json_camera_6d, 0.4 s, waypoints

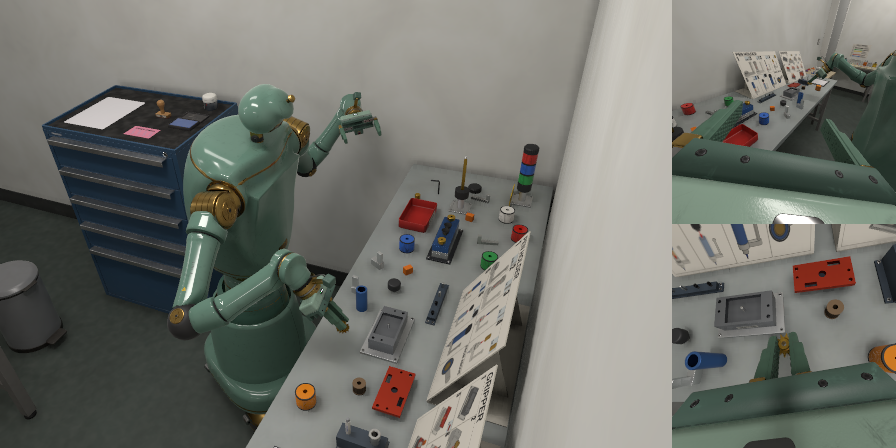R 15 252 1423, 64 70 31, -26 58 -77, 15. L 92 -308 1937, 17 65 -74, -97 23 -2, 110. Base. Camera 1157, -4 -81 -59
{"right": {"position": [0.015, 0.252, 1.423], "rotation": [0.721, -0.414, -0.556, -0.263, 0.578, -0.772], "gripper": 0.015}, "left": {"position": [0.092, -0.308, 1.937], "rotation": [-0.156, -0.726, -0.670, -0.973, 0.231, -0.023], "gripper": 0.110}, "base": [0.000, 0.000, 0.000]}

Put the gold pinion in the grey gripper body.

{"right": {"position": [0.104, 0.226, 1.476], "rotation": [0.699, -0.378, -0.608, -0.350, 0.561, -0.751], "gripper": 0.000}, "left": {"position": [0.092, -0.309, 1.937], "rotation": [-0.157, -0.726, -0.669, -0.973, 0.231, -0.023], "gripper": 0.110}, "base": [0.000, 0.000, 0.000]}
